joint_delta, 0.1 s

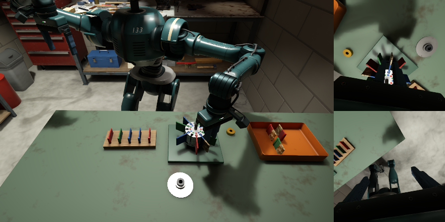R joints 123 43 -85 112 -57 106 -106, 344 -157 309, 0 0 -100, 0 -100 0, 110. L joints 73 86 -65 101 90 -98 67, 384 479 123, 0 0 -100, 79 -62 0, 18. Torso joints 340. Base. Camera 801 503 598, -67 -30 -67, -41 91 0

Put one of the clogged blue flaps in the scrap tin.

R497502498505497496501500 L509492483504497506518500 T503 B500500500
